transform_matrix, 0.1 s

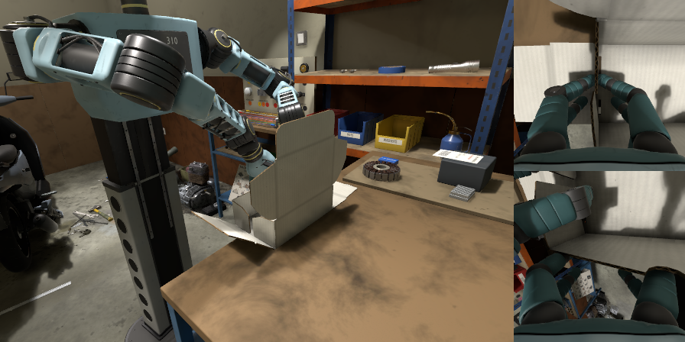R 317 180 888, 12 49 -86, -21 -84 -51, 58, tips 19 -37 131, 19 37 131, -19 37 131, -19 -37 131. L 425 207 885, 30 -6 -95, -18 -98 0, 0, tips 20 3 129, 19 -10 130, -19 -26 131, -19 26 131. Base. Camera 742 -449 1257, -56 73 -39, 80 59 -6
right matrix: 0.971 -0.205 0.124 0.317 -0.240 -0.838 0.490 0.180 0.003 -0.505 -0.863 0.888; gripper: 0.058; thumb: 0.019 -0.037 0.131; index: 0.019 0.037 0.131; middle: -0.019 0.037 0.131; ring: -0.019 -0.037 0.131
left matrix: 0.935 -0.179 0.305 0.425 -0.169 -0.984 -0.059 0.207 0.310 0.004 -0.951 0.885; gripper: 0.000; thumb: 0.020 0.003 0.129; index: 0.019 -0.010 0.130; middle: -0.019 -0.026 0.131; ring: -0.019 0.026 0.131
base: 0.000 0.000 0.000

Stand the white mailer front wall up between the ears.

right matrix: 0.970 -0.212 0.122 0.318 -0.245 -0.839 0.486 0.180 -0.001 -0.502 -0.865 0.887; gripper: 0.057; thumb: 0.019 -0.037 0.132; middle: -0.019 0.037 0.130
left matrix: 0.938 -0.177 0.299 0.429 -0.167 -0.984 -0.057 0.206 0.304 0.004 -0.953 0.887; thumb: 0.019 -0.010 0.122; index: 0.019 0.007 0.122; middle: -0.019 -0.027 0.131; ring: -0.019 0.026 0.132
